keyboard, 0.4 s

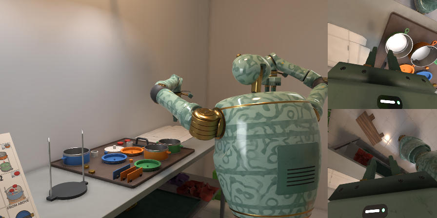R 599 154 1569, 0 100 -1, 34 -1 -94, 36. L 76 279 1576, 6 100 7, -38 9 -92, 30. Base. Camera 462, 0 14 99, 100 -1 0

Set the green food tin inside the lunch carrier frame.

L> a12 f3 s6 k3 e5 j3
